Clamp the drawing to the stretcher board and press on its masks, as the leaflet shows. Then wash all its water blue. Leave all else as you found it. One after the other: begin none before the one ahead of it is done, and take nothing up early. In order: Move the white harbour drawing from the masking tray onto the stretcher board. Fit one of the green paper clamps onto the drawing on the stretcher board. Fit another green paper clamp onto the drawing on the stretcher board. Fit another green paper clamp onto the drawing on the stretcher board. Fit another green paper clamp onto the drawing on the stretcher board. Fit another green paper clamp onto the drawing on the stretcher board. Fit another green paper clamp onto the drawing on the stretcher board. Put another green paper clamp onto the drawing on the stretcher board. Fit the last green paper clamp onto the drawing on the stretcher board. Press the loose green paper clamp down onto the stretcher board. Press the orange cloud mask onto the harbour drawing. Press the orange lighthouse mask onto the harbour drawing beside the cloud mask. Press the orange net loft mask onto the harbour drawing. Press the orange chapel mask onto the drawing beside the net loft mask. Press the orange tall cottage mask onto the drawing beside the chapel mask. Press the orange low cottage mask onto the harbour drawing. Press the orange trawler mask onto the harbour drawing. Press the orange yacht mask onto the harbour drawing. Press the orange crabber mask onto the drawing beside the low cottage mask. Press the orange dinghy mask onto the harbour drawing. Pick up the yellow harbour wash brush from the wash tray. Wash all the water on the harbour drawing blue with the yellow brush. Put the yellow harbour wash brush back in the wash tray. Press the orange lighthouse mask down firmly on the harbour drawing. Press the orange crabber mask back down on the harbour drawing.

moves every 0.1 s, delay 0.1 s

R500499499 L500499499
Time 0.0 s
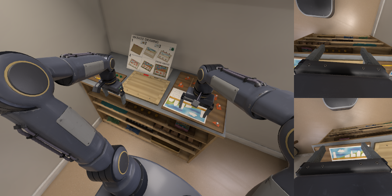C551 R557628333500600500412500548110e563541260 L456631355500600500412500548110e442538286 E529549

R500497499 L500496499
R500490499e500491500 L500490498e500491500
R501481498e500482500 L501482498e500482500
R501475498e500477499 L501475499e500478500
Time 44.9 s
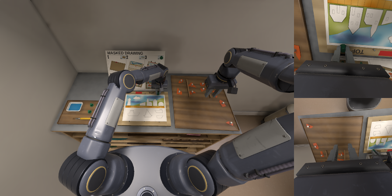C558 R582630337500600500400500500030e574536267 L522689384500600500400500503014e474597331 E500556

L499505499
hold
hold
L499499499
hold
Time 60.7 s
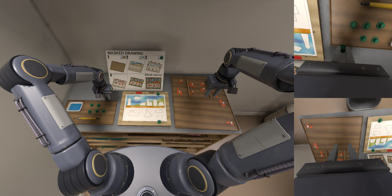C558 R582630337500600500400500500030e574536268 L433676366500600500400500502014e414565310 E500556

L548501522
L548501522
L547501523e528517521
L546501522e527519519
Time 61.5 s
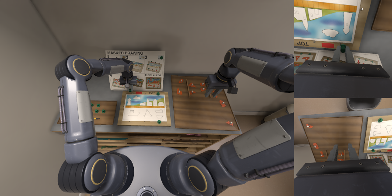C558 R582630337500600500400500500030e574536267 L471677384500600500400500502014e437577326 E500556

hold
hold
L499510500
L499520501
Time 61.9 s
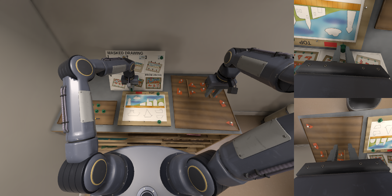C558 R582630337500600500400500500030e574536267 L472677384500600500400500502014e438577327 E500556

L498521500
L499515500
L499512499
L499511499
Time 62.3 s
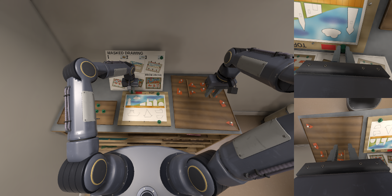C558 R582630337500600500400500500030e574536267 L472686385500600500400500502014e439583329 E500556

L500510499
L500509500
L499505500
hold
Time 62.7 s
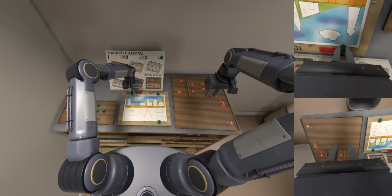C558 R582630337500600500400500500030e574536268 L472689385500600500400500502014e439584331 E500556

hold
L500500500
hold
hold
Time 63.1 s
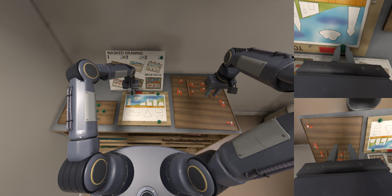C558 R582630337500600500400500500030e574536268 L472689385500600500400500502014e439584330 E500556

hold
L500499499
hold
hold
hold
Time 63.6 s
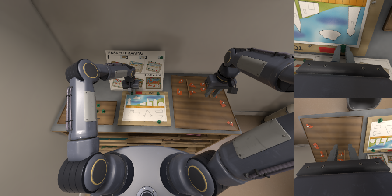C558 R582630337500600500400500500030e574536267 L472689384500600500400500502014e439584330 E500556

L500499499500500500510
L500499499500500500507
hold
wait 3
L499497499
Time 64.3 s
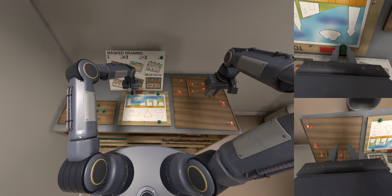C558 R582630337500600500400500500030e574536267 L472689384500600500400500502021e439584330 E500556

L499488500
L497478498
L488473490
L477475482
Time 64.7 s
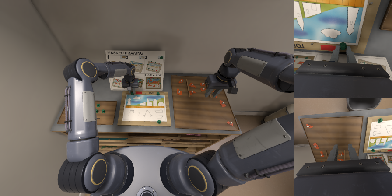C558 R582630337500600500400500500030e574536267 L471685384500600500400500502021e439581329 E500556

L465488474
L458500469
L455505466
L457505467
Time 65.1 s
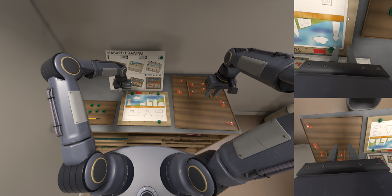C558 R582630337500600500400500500030e574536267 L458679375500600500400500502021e429571321 E500556

L456505466
L455505465
L455505466e472492477
L458504467
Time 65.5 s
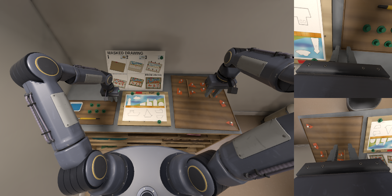C558 R582630337500600500400500500030e574536268 L437682359500600500400500502021e414564309 E500556

L465504472
L473503479
L484501488
hold
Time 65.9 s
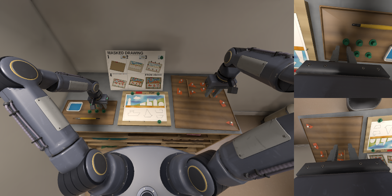C558 R582630337500600500400500500030e574536268 L424683349500600500400500502021e409562304 E500556

hold
hold
hold
L500511499
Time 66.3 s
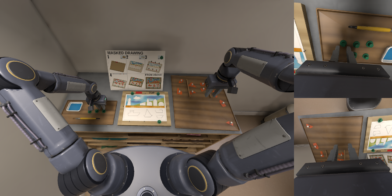C558 R582630337500600500400500500030e574536268 L423683348500600500400500502021e408562303 E500556

L500522499
L500523499
L500517499
L500509499
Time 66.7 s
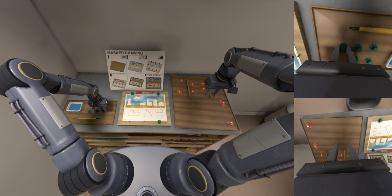C558 R582630337500600500400500500030e574536267 L423692348500600500400500502021e408567308 E500556

hold
hold
L500499499500500500479
hold
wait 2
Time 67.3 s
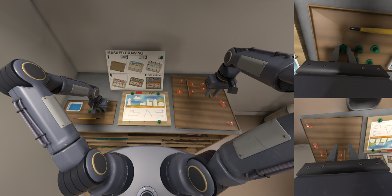C558 R582630337500600500400500500030e574536268 L423693348500600500400500502020e408568309 E500556

hold
hold
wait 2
L500487499
L501474499
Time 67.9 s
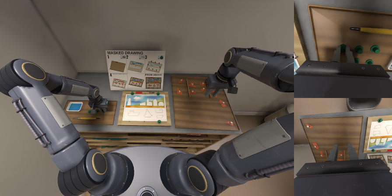C558 R582630337500600500400500500030e574536268 L423692348500600500400500502014e408568309 E500556

L504465497
L510463494
L525472489
L538486483
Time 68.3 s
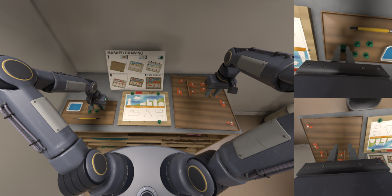C558 R582630337500600500400500500030e574536268 L428677346500600500400500502014e411557300 E500556

L545496480e518491503
L547500479
L547501478
L547501478
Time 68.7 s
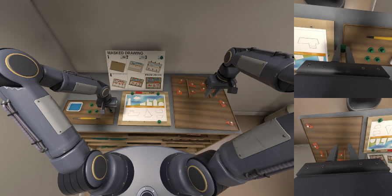C558 R582630337500600500400500500030e574536268 L445677338500600500400500502014e418554301 E500556

L547501479
L547502479
L539502482
L531501486
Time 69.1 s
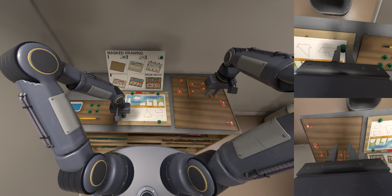C558 R582630337500600500400500500030e574536268 L467677329499600500400499502014e434551306 E500556

L516500492
hold
hold
hold
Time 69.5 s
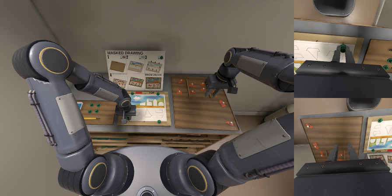C558 R582630337500600500400500500030e574536268 L471678327500600500400500502014e437551306 E500556

L500499499
hold
L500505499
L499515499
L499519500
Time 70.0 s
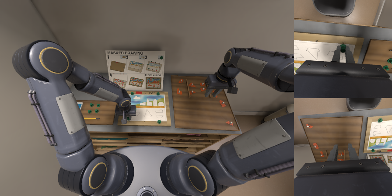C558 R582630337500600500400500500030e574536268 L471678327500600500400500502014e438552307 E500556

L499517500
L499513499e505509510
L500511499
L499510499
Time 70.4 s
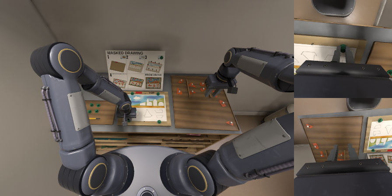C558 R582630337500600500400500500030e574536268 L471686327500600500400500502014e442557313 E500556

L499510499
L500508499
hold
L499504499
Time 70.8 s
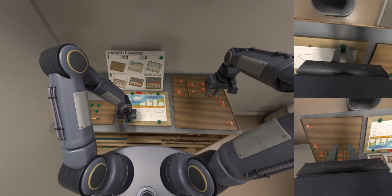C558 R582630337500600500400500500030e574536268 L471689327500600500400500502014e444558315 E500556

hold
hold
L500500499
hold
hold
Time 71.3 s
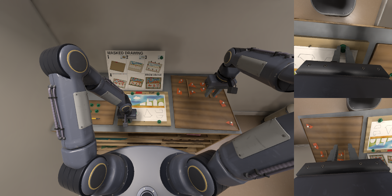C558 R582630337500600500400500500030e574536268 L471689327500600500400500502014e443558314 E500556

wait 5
L500499499500500500510
L500499499500500500507
hold
hold
hold
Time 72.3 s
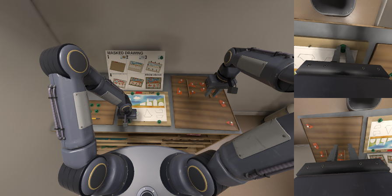C558 R582630337500600500400500500030e574536268 L471689327500600500400500502021e444558314 E500556

hold
L499498499
L499489499
L497479500
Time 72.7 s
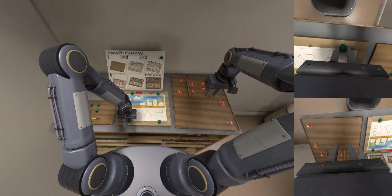C558 R582630337500600500400500500030e574536268 L471688327500600500400500502021e443558314 E500556

L488473505
L476474511
L465486518
L457499523
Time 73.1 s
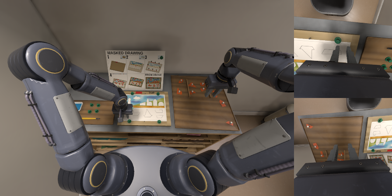C558 R582630337500600500400500500030e574536268 L464678331500600500400500502021e433553307 E500556

L455505524
L453504524
L453504525
L454504525
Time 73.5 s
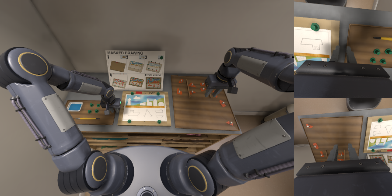C558 R582630337500600500400500500030e574536268 L445680341500600500400500502021e421556305 E500556

L455504524
L454504524e475517499
L454504524
L456504524
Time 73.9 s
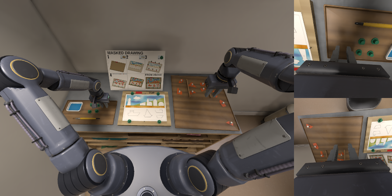C558 R582630337500600500400500500030e574535268 L425681352500600500400500502021e410562304 E500556

L464503520
L472502514
L485500507
hold
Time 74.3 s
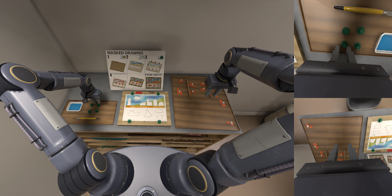C558 R582629337500600500400500500030e574536267 L411683360500600500400500502021e404568305 E500556

hold
hold
hold
L500511499
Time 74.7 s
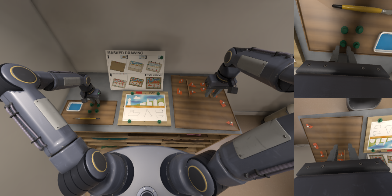C558 R582629337500600500400500500030e574536267 L411683360500600500400500502021e403569305 E500556

L500522499
L500523499
L500517499
L500509499
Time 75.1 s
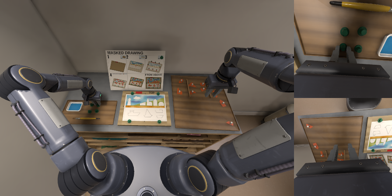C558 R582629337500600500400500500030e574536267 L411691360500600500400500502021e403573308 E500556

hold
hold
L500499499500500500479
hold
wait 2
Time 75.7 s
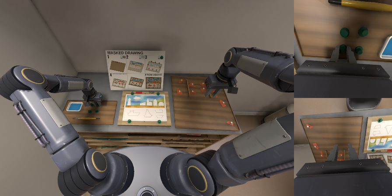C558 R582629337500600500400500500030e574536267 L410692360500600500400500502021e403574309 E500556

hold
hold
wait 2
L501486500
L501473500
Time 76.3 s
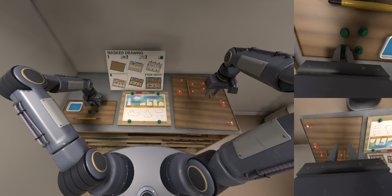C558 R582629337500600500400500500030e574536267 L411692360500600500400500502014e403574309 E500556

L506464500
L513462502
L529472507
L542487511e516496510
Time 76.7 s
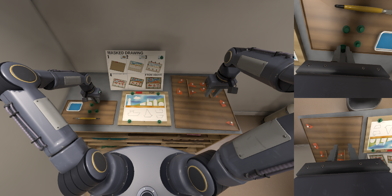C558 R582629337500600500400500500030e574536268 L413679361500600500400500502014e405566305 E500556

L551496514
L551499514
L552500513
L552500513501500499500
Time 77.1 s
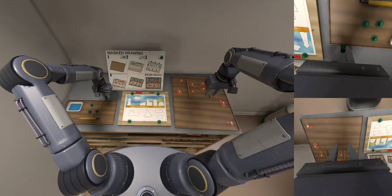C558 R582630337500600500400500500030e574536267 L436676367500600500400500502014e417566313 E500556

L552500513
L551501513
L552501513
L551500513e530513518
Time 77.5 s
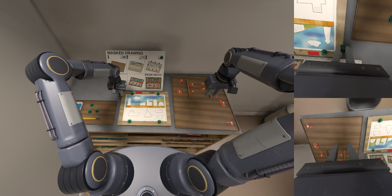C558 R582630337500600500400500500030e574536267 L455676372500600500400500502014e426568318 E500556

L551500513e530515516
L552501514e534517516
L552501513e536517514
L550500513e536517512
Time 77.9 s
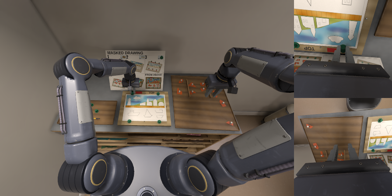C558 R582630337500600500400500500030e574536267 L477677378500600500400500502014e440574325 E500556

L542500511e531517510
L533500508e525515507
L517499504e513509504
L505499500
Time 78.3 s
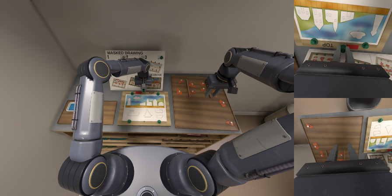C558 R582630337500600500400500500030e574535267 L496677383500600500400500502014e453581329 E500556

hold
hold
L499499500
hold
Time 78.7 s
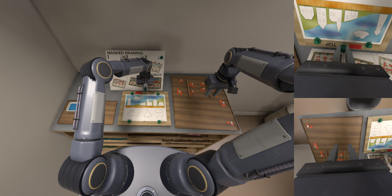C558 R582630337500600500400500500030e574536267 L497677384500600500400500502014e454581329 E500556

L499505499
L498515499
L498520500
L499517500
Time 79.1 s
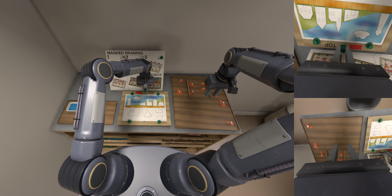C558 R582630337500600500400500500030e574536267 L497680384500600500400500502014e454583330 E500556

L500513499
L500511499
L499510499
L499510499
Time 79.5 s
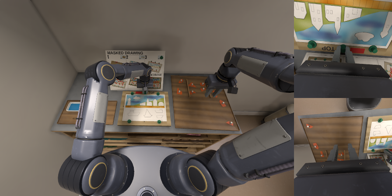C558 R582630337500600500400500500030e574536267 L497687384500600500400500502014e455587332 E500556

L500508499
hold
L500504500
hold
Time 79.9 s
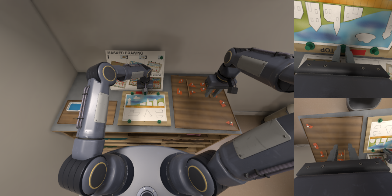C558 R582630337500600500400500500030e574536268 L497689384500600500400500502014e455588332 E500556

hold
L500500500
hold
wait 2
L500499499500500500500
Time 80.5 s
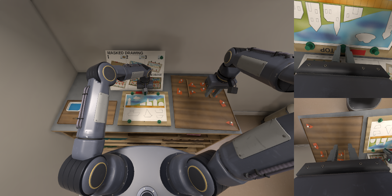C558 R582630337500600500400500500030e574536268 L497689384500600500400500502014e455588332 E500556

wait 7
L499499499500500500510
L499499499500500500508
hold
hold
